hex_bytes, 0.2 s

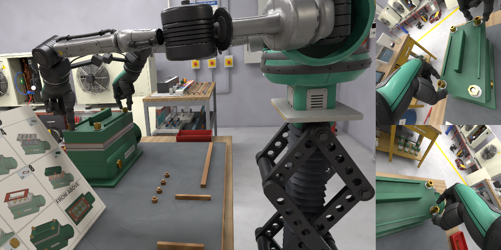R -232 174 913, 0 100 0, -70 0 71, 18, tips 11 24 124, 15 71 125, 7 44 68, -10 41 60, -22 40 54. L -343 178 723, 1 100 0, 47 0 -88, 18, tips 19 -25 124, 15 -72 125, 7 -44 68, -10 -42 59, -22 -41 54. Base. Camera 374, -2 27 96, 100 6 0

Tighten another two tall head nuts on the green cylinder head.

7FF7FB7E9800800800CD180D8087FC8017DC8037F37F48308017FE82E8057FF8267FE8007EA800800800CCB7F28007FD8018148038007F982E80180C830800800800800800800
